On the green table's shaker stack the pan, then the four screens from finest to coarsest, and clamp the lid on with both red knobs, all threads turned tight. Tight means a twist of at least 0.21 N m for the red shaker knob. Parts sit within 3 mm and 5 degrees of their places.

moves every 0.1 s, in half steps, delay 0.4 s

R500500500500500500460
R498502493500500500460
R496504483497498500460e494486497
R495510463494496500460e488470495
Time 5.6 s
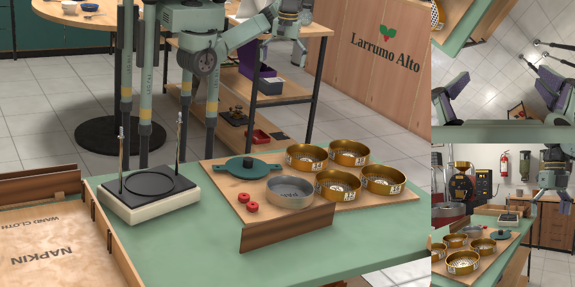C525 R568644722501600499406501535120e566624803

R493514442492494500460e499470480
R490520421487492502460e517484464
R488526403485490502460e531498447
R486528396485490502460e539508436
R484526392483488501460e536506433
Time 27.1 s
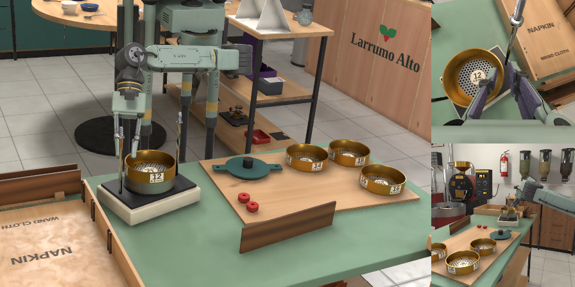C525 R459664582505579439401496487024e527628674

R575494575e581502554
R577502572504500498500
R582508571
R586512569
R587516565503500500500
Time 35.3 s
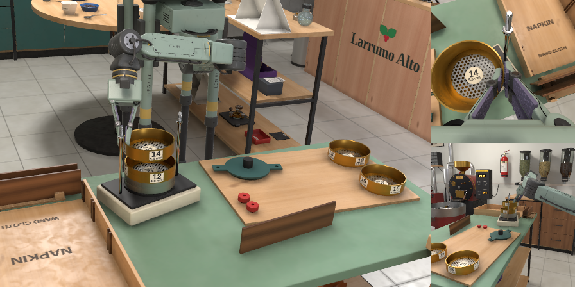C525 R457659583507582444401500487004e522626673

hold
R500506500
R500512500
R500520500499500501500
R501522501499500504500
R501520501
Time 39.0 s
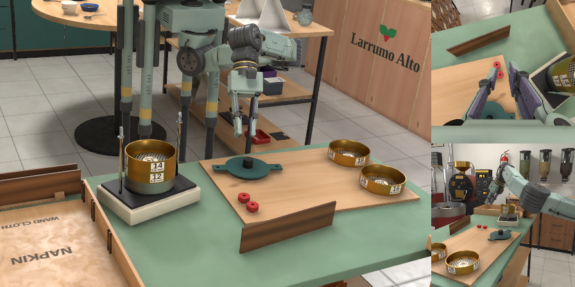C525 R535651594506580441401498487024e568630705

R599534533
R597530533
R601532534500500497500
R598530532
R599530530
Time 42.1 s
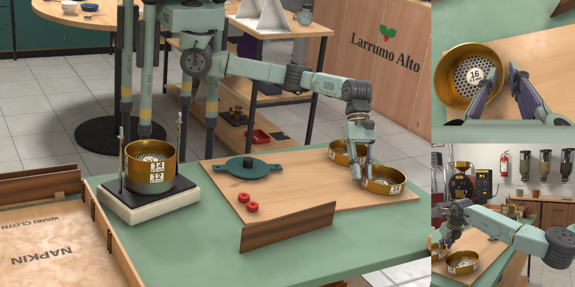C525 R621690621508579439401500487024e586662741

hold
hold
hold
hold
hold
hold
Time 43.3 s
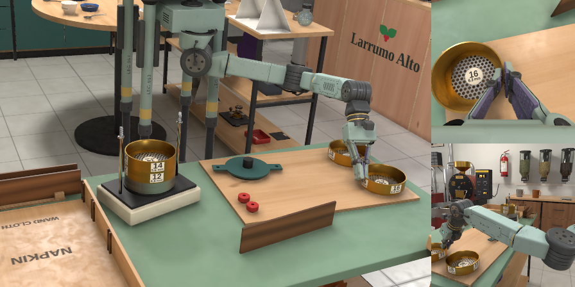C525 R621690621508579439401500487004e586662741

R458432489
R434434481e498470490
R418436475e496472486
R411442473
R408450474
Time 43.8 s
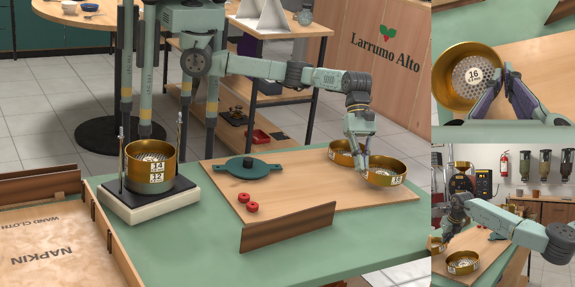C525 R619681621508579439401500487004e586657740

R402452471500502500500
R402456471
R404458470
R402460468
R404462470
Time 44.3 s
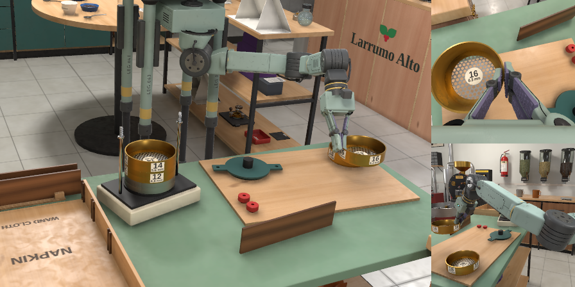C525 R598665614508579439401500487004e585648736

R399462468
R402464468
R403464467
R399464466
R403464467
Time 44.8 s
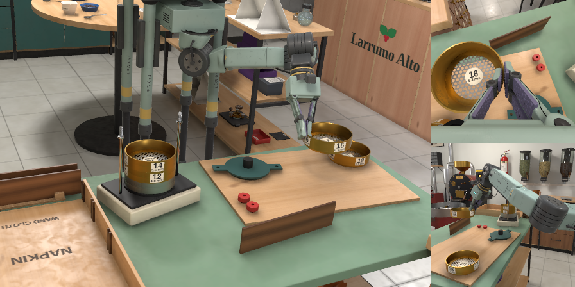C525 R570654606508579439401500487004e581639726

R403464467
R402466465e452474440
R402468465
R402468465
R399468466
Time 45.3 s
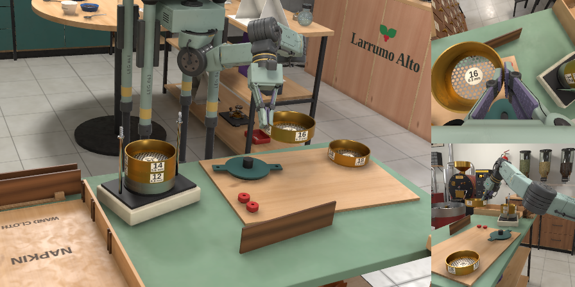C525 R543644597508579439401500487004e572628712

R399470468e433490440
R399474471e432502438
R398478473
R393478476
R393484481e421502453
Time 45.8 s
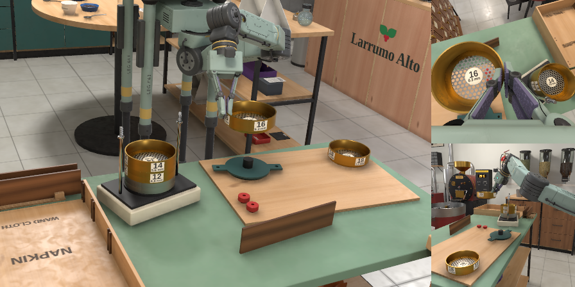C525 R516635587508579439401500487004e556620696

R394492486e423510457
R398508491e430506467
R401520497
R414542503
R430562509
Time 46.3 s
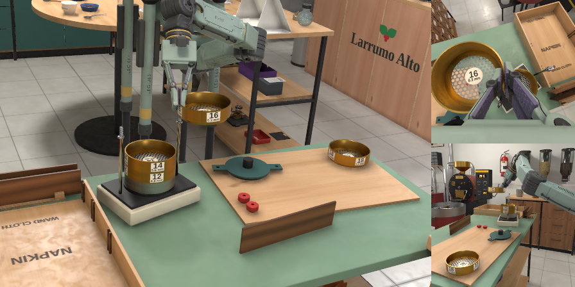C525 R487629581508579439401500487004e534619681

R454570512
R474568514500502500500
R488548511
R497530506
R499512504
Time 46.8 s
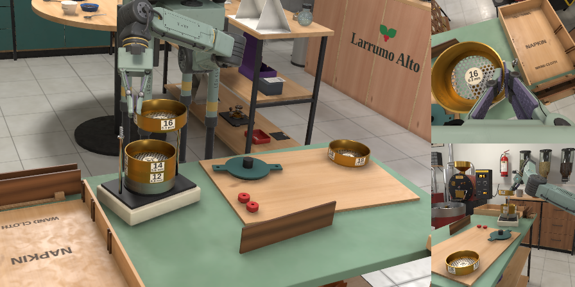C525 R462638580508579439401501487004e520623674

hold
hold
hold
R500500500
hold
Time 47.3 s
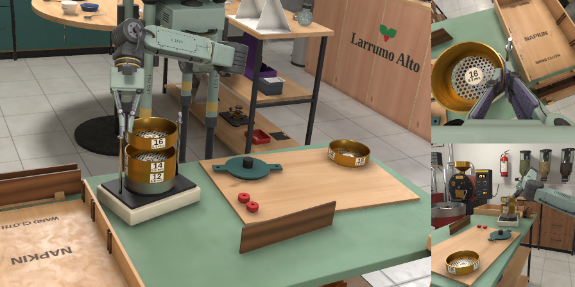C525 R458650583507578438401500488004e523628672

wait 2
R501506499500500503500
R500514497499500504500
R501524496499500504500
R500528497
R501524499499500501500
R500518500499500501518
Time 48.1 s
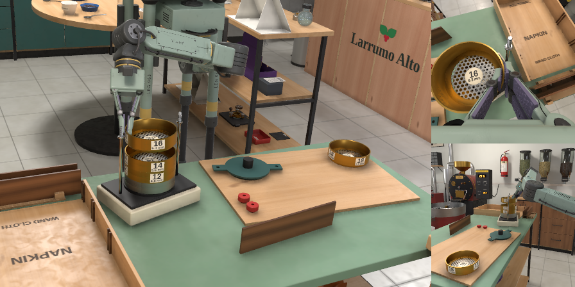C525 R458651582506579439401499488004e523628672

R500510500
hold
hold
hold
hold
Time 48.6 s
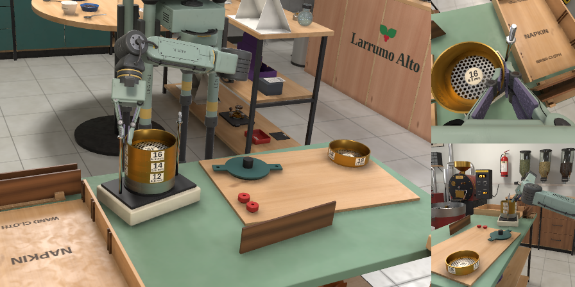C525 R458657582504578438401496488007e526632672

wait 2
R500490500
R501476501
R501458501
R506446503
R523438513500496500500
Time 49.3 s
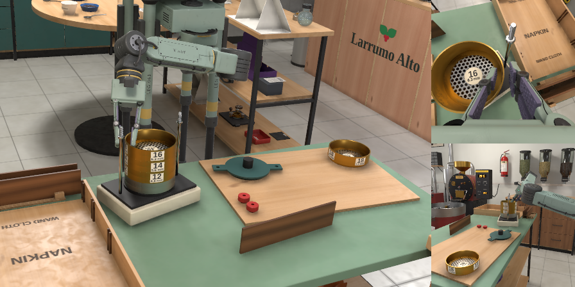C525 R458658582504578438401496488024e526632672

R542436525501494499500
R564442536501494499500
R582454544500492500500
R593466549501490501500e570492539
R596480549503488500500
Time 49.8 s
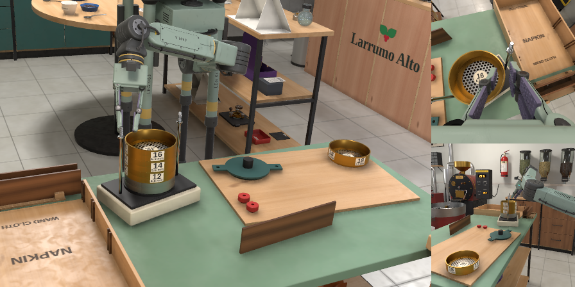C525 R460646583505578438401496487024e525626674

R596496549503488500500
R597506547501488499500
R599516546501486499500
R599524546503486500500
R599530546503486500500e565528553
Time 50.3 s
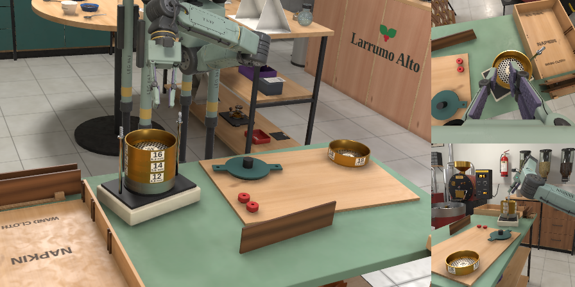C525 R483634595510579439402496479024e541622684

R599534546503486500500
R594536542503486500500
R597538542503486500500
R594540542503486500500
R594540542503486500500
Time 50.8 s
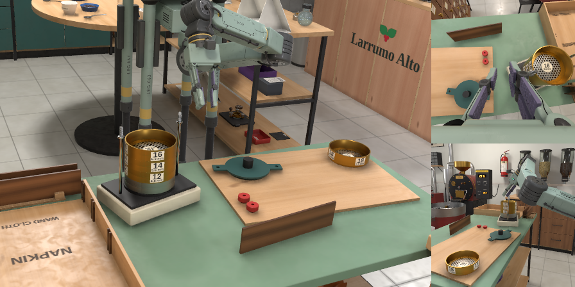C525 R509638608518579441405497467024e561626698

R594540542501486499500
R593540540501486499500e536536565
R593540543503486500500e530538562
R593538543503486500500e526536564
R594536542501486499500
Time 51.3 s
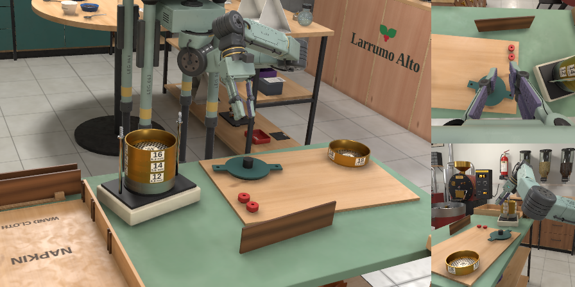C525 R536649619525580445410497456024e576634716

R594534542501486499500
R596534543503486500500
R594532542503488500500
R596532543501486499500
R593532543500486500500
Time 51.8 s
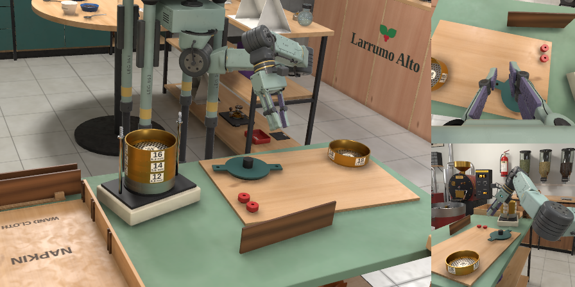C525 R562659631532580449417498444024e584644734

R593532543501486499500
R591532542501486499500
R584528538501488499500
R567522531500490500500
R546516520500492500500
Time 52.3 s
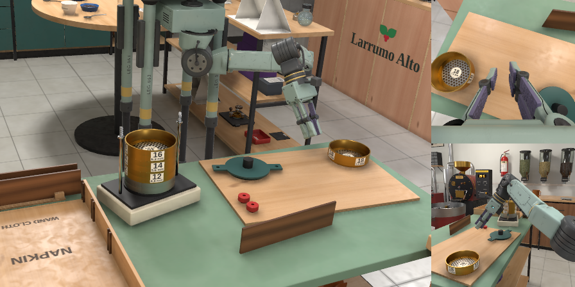C525 R586668642538580454424499435024e587652752

R526510513
R512504505501498499500
hold
hold
R499500501
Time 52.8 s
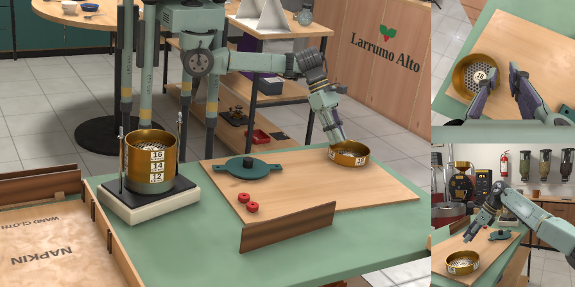C525 R608676652543581460432500427024e587657761

hold
R500500500
hold
hold
R500508500
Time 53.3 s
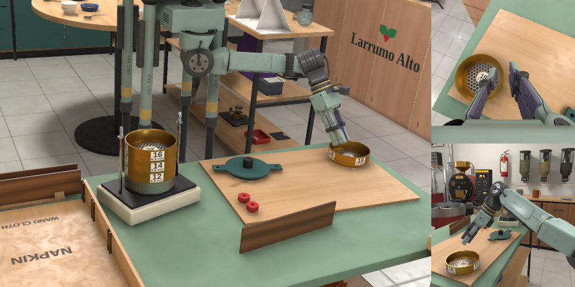C525 R610676653544581460432501426024e587657762

R500516500
R499530499
R500540497
R500546497499500501500
R499546499
R499532499
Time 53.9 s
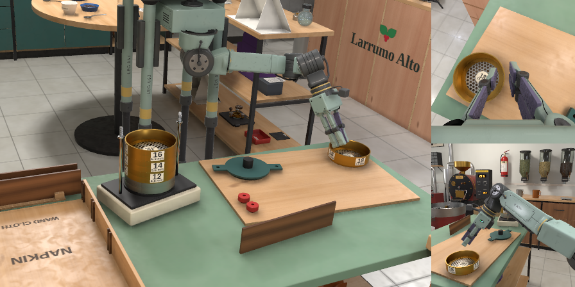C525 R610679653544581461432501426024e587658762

R499522499
R500510500
hold
hold
R500500500500500500476
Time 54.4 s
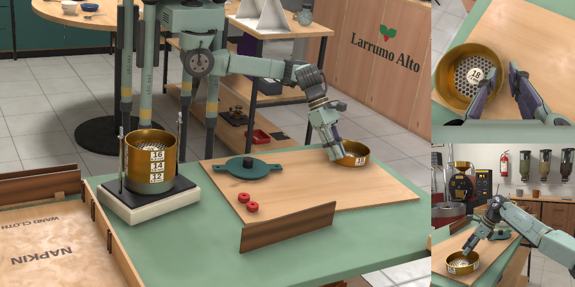C525 R610689652543581460432500426024e586664763

hold
hold
hold
hold
hold
hold
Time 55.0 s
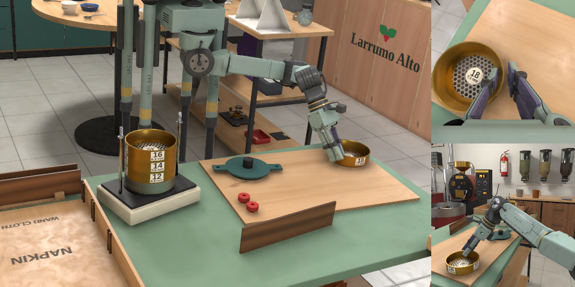C525 R610690652543581460432500426015e586665764

hold
hold
hold
R500490500
R499476499
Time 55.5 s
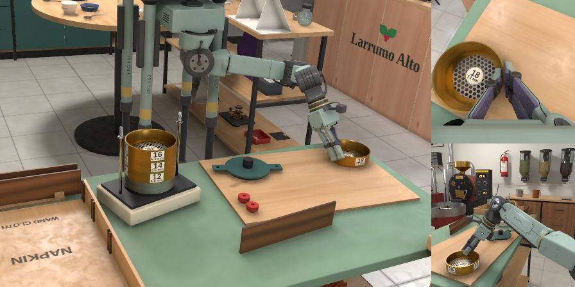C525 R610690652543581460433500426004e586665764

R494456497
R486440495501502499500
R464434483501506499500
R445432472500508500500
R429436463499510499500e502466453
R419440459500512500500
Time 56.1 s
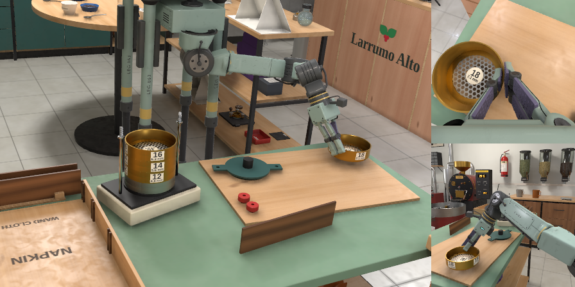C525 R609684652543581460432499426004e586662763

R414448458501512499500
R416450456501512499500
R416454456500512500500
R414456458500510500500
R413458456500512500500
